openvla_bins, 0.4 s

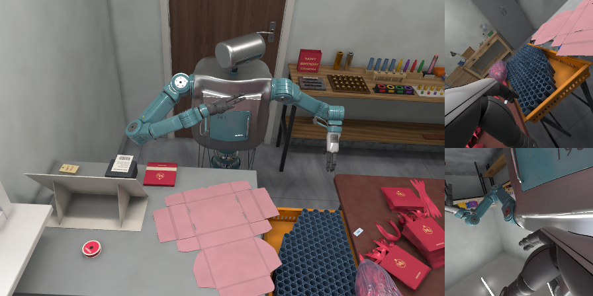R 65 -197 1571, 82 -19 -54, 42 -44 79, 96, tips 15 -12 123, 21 106 124, 4 106 125. L 483 58 1711, -5 76 64, 2 -64 77, 96, tips 15 12 123, 21 -106 124, 4 -106 125. Base. Camera 2041, 5 -76 -64

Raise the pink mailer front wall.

119 172 92 254 183 114 255 128 128 128 128 128 128 128 128 128 128 128 128 128 128 128 255 128 128 128 128 128 128 128 128 128 128 128 128
